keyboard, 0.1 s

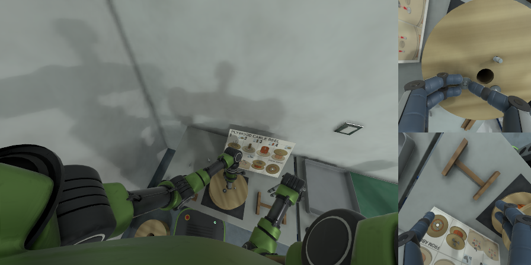R 464 845 180, 0 100 0, -90 0 -43, 112, tips 0 -65 145, 12 64 147, -12 64 147. L 178 905 244, 0 100 0, -1 0 -100, 9, tips 0 14 129, 12 -12 131, -12 -11 131. Base. Camera 1033, 0 83 56, 100 0 0

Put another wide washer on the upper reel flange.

L> f2 x9
